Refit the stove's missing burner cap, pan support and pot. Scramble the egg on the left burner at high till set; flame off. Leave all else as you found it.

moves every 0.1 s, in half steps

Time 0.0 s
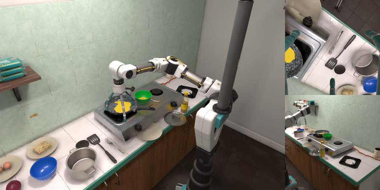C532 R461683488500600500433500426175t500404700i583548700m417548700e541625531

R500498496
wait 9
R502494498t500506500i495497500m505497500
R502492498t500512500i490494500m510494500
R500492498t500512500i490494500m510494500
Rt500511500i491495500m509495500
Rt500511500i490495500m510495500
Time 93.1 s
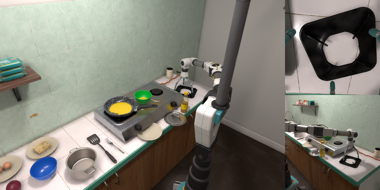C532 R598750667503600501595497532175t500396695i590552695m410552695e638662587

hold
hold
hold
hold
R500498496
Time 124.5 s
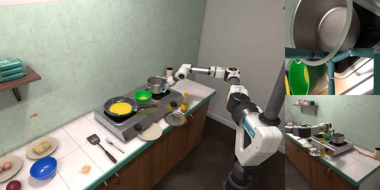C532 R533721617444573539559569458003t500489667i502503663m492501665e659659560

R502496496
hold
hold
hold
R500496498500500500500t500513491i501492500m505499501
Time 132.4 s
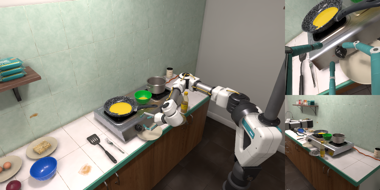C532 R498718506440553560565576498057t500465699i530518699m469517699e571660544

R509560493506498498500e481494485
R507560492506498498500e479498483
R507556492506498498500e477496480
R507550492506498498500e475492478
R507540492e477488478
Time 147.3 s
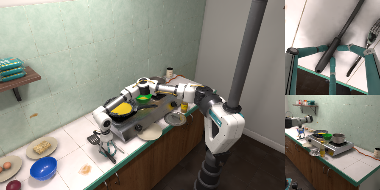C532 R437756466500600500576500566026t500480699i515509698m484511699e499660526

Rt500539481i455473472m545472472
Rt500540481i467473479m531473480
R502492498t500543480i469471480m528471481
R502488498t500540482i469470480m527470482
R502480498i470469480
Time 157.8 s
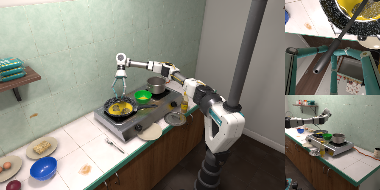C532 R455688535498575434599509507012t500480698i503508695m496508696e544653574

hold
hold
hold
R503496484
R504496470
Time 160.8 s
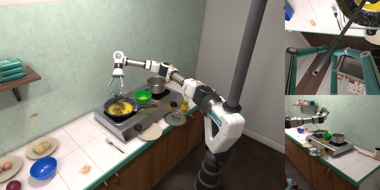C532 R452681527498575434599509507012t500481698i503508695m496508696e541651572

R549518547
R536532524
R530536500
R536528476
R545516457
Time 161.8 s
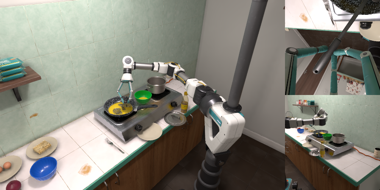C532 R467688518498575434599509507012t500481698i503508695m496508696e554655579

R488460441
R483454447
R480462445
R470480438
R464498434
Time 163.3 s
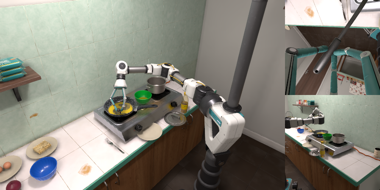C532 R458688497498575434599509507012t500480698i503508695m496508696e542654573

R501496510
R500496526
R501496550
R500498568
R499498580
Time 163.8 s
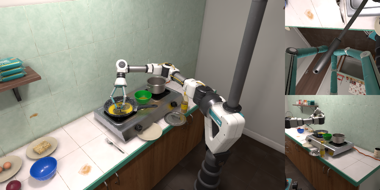C532 R457688505498575434599509507012t500481698i503508695m496508696e544654574

R497494582
R497482574
R498470564
R496458554
R493456550
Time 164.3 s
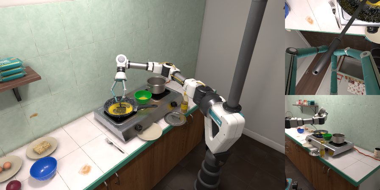C532 R456684521498574433599509507012t500481698i503508695m496508696e544653574

R484472555
R480494561
R483518551
R486532529
R484532499
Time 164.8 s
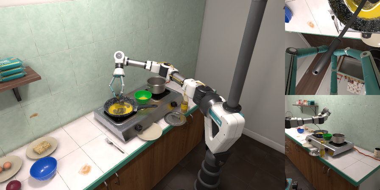C532 R452683532498574433599509507012t500481698i503508695m496508696e540653572

R476526472
R467514448
R466506432
R479498422e481490487
R497494420e496488496
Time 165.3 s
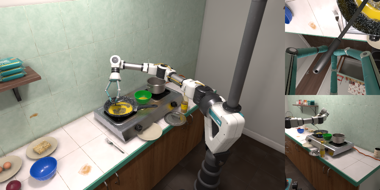C532 R445688522499575434599508507012t500481698i503508695m496508696e535653569

R515486427
R526476436
R528462446
R531454454
R545462455
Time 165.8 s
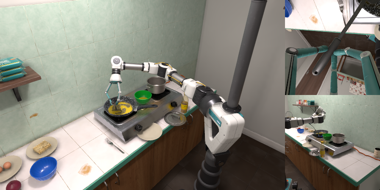C532 R448684510498575434599509507012t500481698i503508695m496508696e537651570

R559480454
R563500454
R559516460
R544530477
R532536496
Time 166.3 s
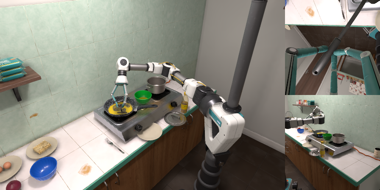C532 R460684500498575434599509507012t500481698i503508695m496508696e545653574

R535528520
R539518541
R540504559
R529500570
R509496573
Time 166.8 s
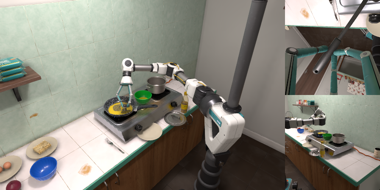C532 R467688510498575433599509507012t500481698i503508695m496508696e554655578

R489490569
R482472559
R481456547
R477454547
R471466550
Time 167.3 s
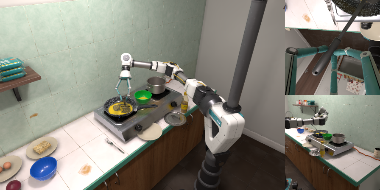C532 R464684522498574433599509507012t500481698i503508695m496508696e551654577

R462484558
R460502559
R467520550e469494484
R478532533
R491532515
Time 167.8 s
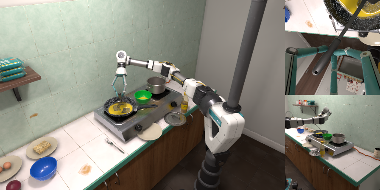C532 R455684535498574433599508507012t500481698i503508695m496508696e544653574

R500528504
hold
hold
hold
hold
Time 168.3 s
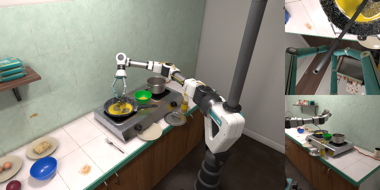C532 R455688536498575434599509507012t500481698i503508695m496508696e544653574

hold
hold
hold
hold
R503498484
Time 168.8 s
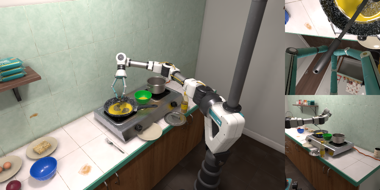C532 R455688536498575434599509507012t500481698i503508695m496508696e544653574

R504498470
R508498446
R509496428
R510496414
R510494412
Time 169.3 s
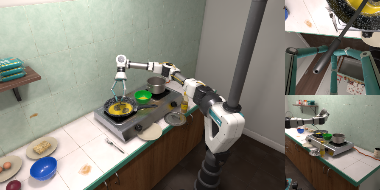C532 R456688525498575434599509507012t500481698i503508695m496508696e545654574

R508488416
R507478424
R504462436
R502454444
R496464444
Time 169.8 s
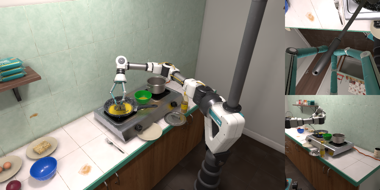C532 R456683509498575434599509507012t500481698i503508695m496508696e543653573

R490488439
R487514447
R488530465e490502495
R482534493e490502495
R471526516e485500491
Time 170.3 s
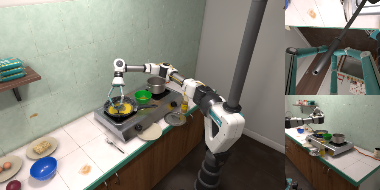C532 R453686500498575434599508507012t500481698i503508695m496508696e539653571

R461514538
R458506553
R472498566
R491494574
R507484569
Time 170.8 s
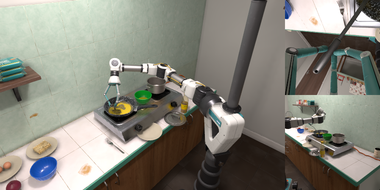C532 R446688512499575433599508507012t500481698i503508695m496508696e535652569

R518472561
R523458550
R527454544
R539466549
R552484558
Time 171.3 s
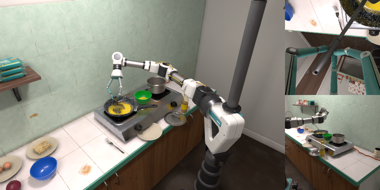C532 R450681524498575433599509507012t500481698i503508695m496508696e539651571

R554504556
R549518547
R536530524
R530534502
R536528476
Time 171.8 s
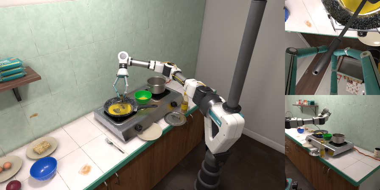C532 R459686533498575433599509507012t500481698i503508695m496508696e548654576

R545516457
R548504439
R541498429
R521496421
R503492420
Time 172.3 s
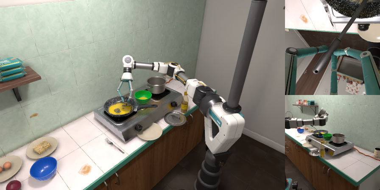C532 R467688521498575434599509507012t500481698i503508695m496508696e555655579

R493478429
R488462441
R485454447
R480460445e465486484
R470478438e457486479
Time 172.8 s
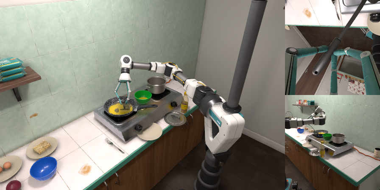C532 R464682508498575434599509507012t500481698i503508695m496508696e548654576

R464498434e455490479
R469520446e467498484
R480532463
R493534482
R501526492
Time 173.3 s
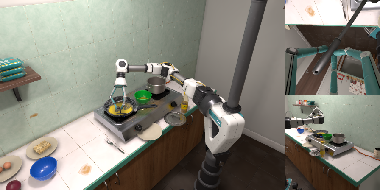C532 R458686498498575434599508507012t500481698i503508695m496508696e542653573

R502516496
R502506498
hold
hold
hold
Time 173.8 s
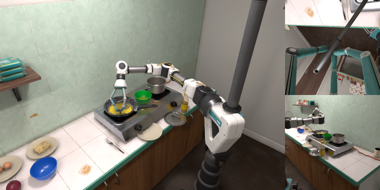C532 R457688497498575434599509507012t500481698i503508695m496508696e542653573

hold
hold
hold
R503496510
R502498526
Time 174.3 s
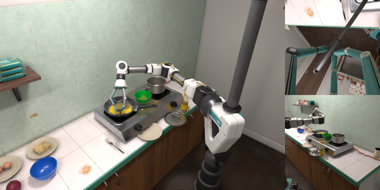C532 R458688498498575434599509507012t500481698i503508695m496508696e542653573

R499498548
R498498568
R497496580
R499494582
R499482574
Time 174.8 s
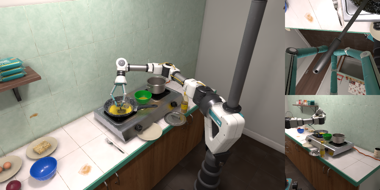C532 R456688512498575433599509507012t500481698i503508695m496508696e544654574

R498470564
R496458556
R493456550
R484470555
R480492559
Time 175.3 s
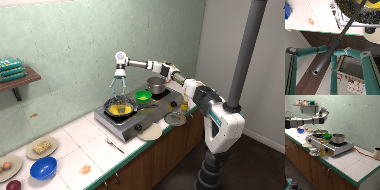C532 R454681526498574433599509507012t500481698i503508695m496508696e542652573

R483518551
R486534529
R484534499e484502493
R476526474
R467514450
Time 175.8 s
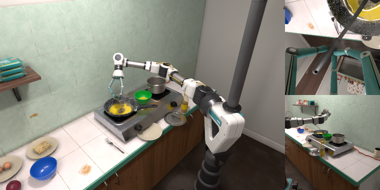C532 R449687531498574433599509507012t500481698i503508695m496508696e539653571

R466506432
R479500422
R497494420
R515486425
R526476434
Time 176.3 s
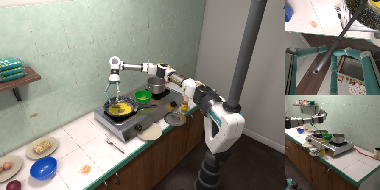C532 R446688516498575434599508507012t500481698i503508695m496508696e535653569

R530462446
R531452454
R543460455
R557478452
R563502454
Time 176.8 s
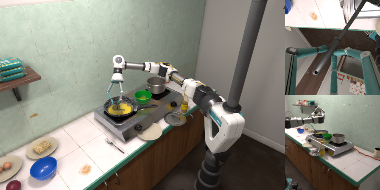C532 R453681505498575434599509507012t500481698i503508695m496508696e539652571

R559516462
R543530479
R532536496
R535530520
R541518541
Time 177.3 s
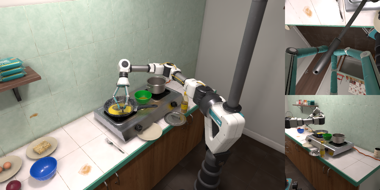C532 R463687502498575434599509507012t500481698i503508695m496508696e547654576

R540504559
R530498568
R507494573
R489490569
R482474559
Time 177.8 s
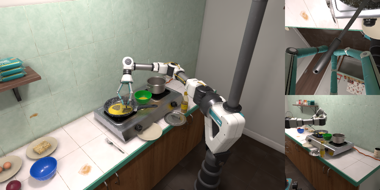C532 R467688516498575433599509507012t500481698i503508695m496508696e554655578

R483458549
R479454547
R471464550
R462484558
R458502559
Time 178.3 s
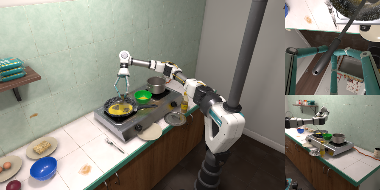C532 R460681528498574433599509507012t500481698i503508695m496508696e547654576

R467520548
R478532531
R491534515
R500528506
R504514500
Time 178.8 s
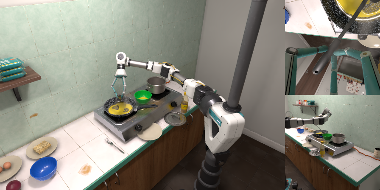C532 R455687536498575433599508507012t500481698i503508695m496508696e543654574

R504504496
hold
R502498496
hold
hold
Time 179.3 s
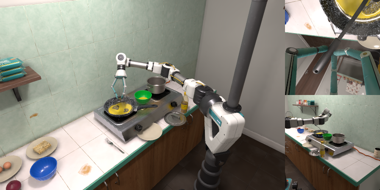C532 R455688535498575434599509507012t500481698i503508695m496508696e544655574

hold
hold
R505496486
R506496470
R508496446
